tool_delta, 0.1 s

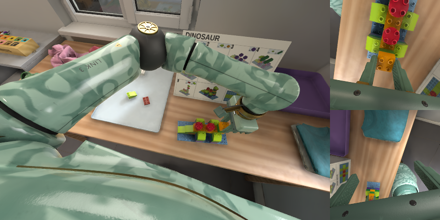R 558 151 72, 0 100 0, 24 0 -97, 110. L 235 401 155, 0 100 0, 9 0 100, 31. Base. Camera 507, 0 87 49, 100 0 0

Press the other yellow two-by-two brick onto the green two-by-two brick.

R500500500 L500500513500500500490 B500500500
